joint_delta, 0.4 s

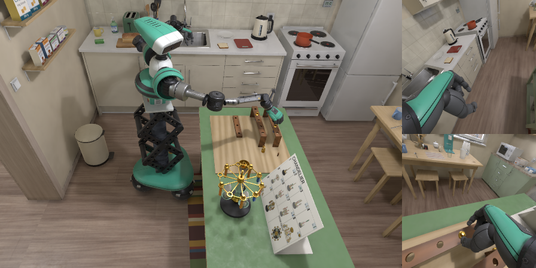R joints 90 44 -95 54 59 -55 88, 707 -421 162, 28 20 -94, 53 -85 -2, 18, tips 15 24 125, 15 70 126, 6 44 74, -10 40 66, -21 39 59. L joints 121 114 -78 134 87 -90 54, 327 405 380, 13 -23 -97, -87 -50 0, 16, tips 15 -25 124, 15 -69 126, 6 -43 74, -10 -40 66, -22 -39 59. Torso joints 291. Base. Camera -218 -1558 1278, 24 69 -68, 95 -29 4

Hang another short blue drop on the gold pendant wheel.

R467470504456494530503499t500500500i500499500m500500500r500500500l500501500 L500500500500500500500501t500501500i499500500m500500500r500500500l500500500 B500500500
